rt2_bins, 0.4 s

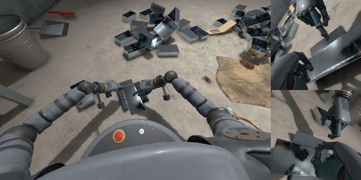R 398 -112 75, 6 8 -100, 23 97 9, 0, tips 33 78 95, 29 110 122, 5 40 64, -10 37 58, -22 37 54. L 438 64 74, 15 -2 -99, -38 92 -7, 33, tips 16 -14 108, 15 -80 109, 6 -44 75, -10 -40 66, -22 -39 60. Head -10 60. Camera 118 -12 643, 49 -9 -87, -17 -98 0

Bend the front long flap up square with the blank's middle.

0 146 105 134 132 113 171 255 128 128 128 128 128 128 128 128 128 128 128 128 128 128 128 128 131 134 118 126 128 169 128 128 128 128 128 128 128 128 128 128 128 128 128 128 128 128 128
